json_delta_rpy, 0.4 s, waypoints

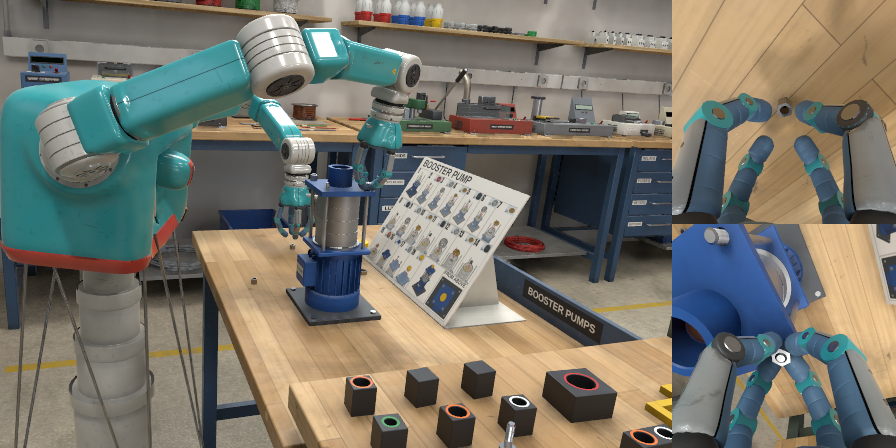R 513 -60 266, -14 7 -99, 57 -81 -14, 7, tips 0 -12 123, 10 0 122, 0 9 121, -11 0 123. L 371 325 45, 0 0 -100, 23 -97 0, 28, tips 0 20 123, 21 0 123, 0 -21 123, -21 0 123. Base. Camera 387 -1174 498, 6 96 -27, 100 -4 7

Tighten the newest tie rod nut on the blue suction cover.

{"right": {"position": {"x": 0.7, "y": -1.5, "z": 4.2}, "rotation": {"roll": 2.9, "pitch": -0.7, "yaw": 16.0}, "grip": 0.11, "thumb": {"thumb_x": 0.0, "thumb_y": -3.4, "thumb_z": -0.4}, "index": {"index_x": 4.0, "index_y": 0.0, "index_z": 0.4}, "middle": {"middle_x": 0.0, "middle_y": 3.7, "middle_z": 0.3}, "ring": {"ring_x": -2.9, "ring_y": 0.0, "ring_z": -0.7}}, "left": {"position": {"x": -0.2, "y": -0.1, "z": -0.3}, "thumb": {"thumb_x": 0.0, "thumb_y": 0.1, "thumb_z": 0.0}, "index": {"index_x": 0.1, "index_y": 0.0, "index_z": 0.0}, "middle": {"middle_x": 0.0, "middle_y": 0.1, "middle_z": -0.8}, "ring": {"ring_x": -0.1, "ring_y": 0.0, "ring_z": 0.0}}}
